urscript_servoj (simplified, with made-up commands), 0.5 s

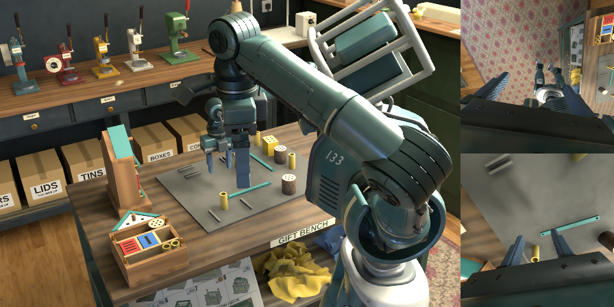R joints 47 92 -60 103 -91 76 83, 352 -498 111, 1 1 -100, -94 -33 -1, 54. L joints 163 41 -119 92 -38 112 -133, 327 228 535, 0 0 -100, 0 -100 0, 110. Torso joints 489. Base. Camera 370 937 935, -3 -88 -48, -100 7 -5
right: servoj([0.8204, 1.6105, -1.0507, 1.8055, -1.5930, 1.3327, 1.4400])
right: rq_move(130)
left: servoj([2.8371, 0.7144, -2.0826, 1.6005, -0.6582, 1.9565, -2.3206])
left: rq_move(0)
set_torso([0.489])
set_base([0.000, 0.000, 0.0000])

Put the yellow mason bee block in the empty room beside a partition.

right: servoj([0.7509, 1.8502, -1.1945, 1.6756, -1.3814, 1.1359, 1.0846])
